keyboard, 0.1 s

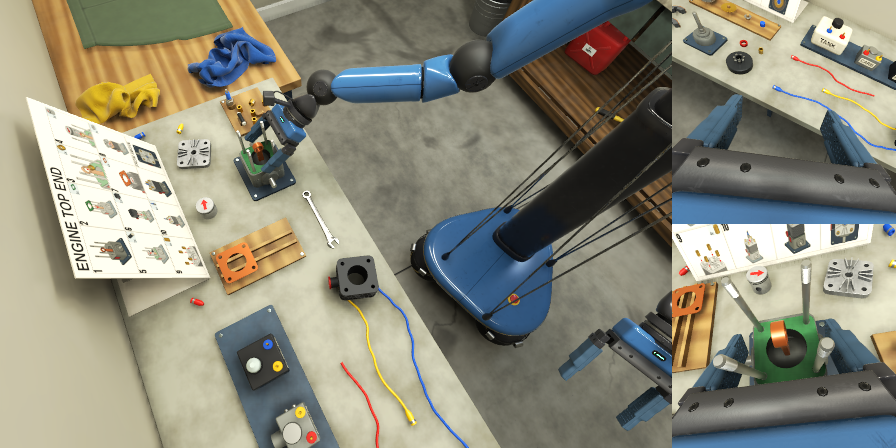R -164 763 522, -70 60 -38, -47 0 88, 94. L 437 626 -19, -54 59 -60, -74 0 67, 94. Base. Camera 853, 3 92 40, 100 -3 0

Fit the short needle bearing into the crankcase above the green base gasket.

R> d1 r5 w1
